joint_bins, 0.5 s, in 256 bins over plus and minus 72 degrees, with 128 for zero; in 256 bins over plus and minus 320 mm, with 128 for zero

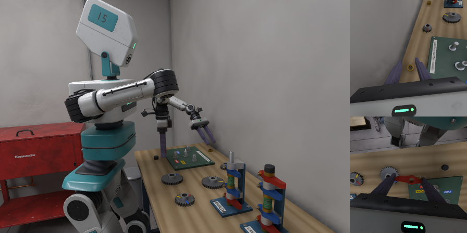R joints 105 2 -103 112 -80 72 97, 283 50 110, -1 1 -100, -17 99 1, 91. L joints 93 79 -119 95 -50 30 -59, 523 357 62, 50 -50 -71, -70 -71 0, 46. Torso joints 354. Base. Camera 481 -966 491, -13 97 -20, 99 13 -3

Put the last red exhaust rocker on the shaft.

137 158 136 121 142 146 83 162 128 128 128 128 128 128 128 91 128 128 128 128
